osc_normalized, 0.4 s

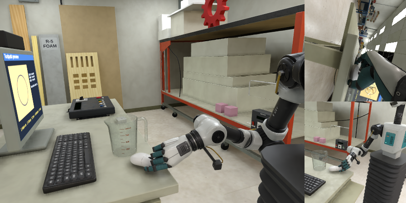R 459 -183 13, 79 -39 -47, 47 88 7, 35, tips 15 12 124, 15 81 125, 6 43 74, -9 40 65, -22 39 59. Camera 433 403 360, 3 -97 -22, -100 -3 -4

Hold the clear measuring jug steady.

[0.003, -0.002, 0.005, 0.000, 0.000, 0.000, 0.65, 0.000, 0.024, 0.000, 0.000, -0.031, 0.001, 0.000, 0.000, 0.000, 0.000, 0.000, 0.000, 0.000, 0.000, 0.000]
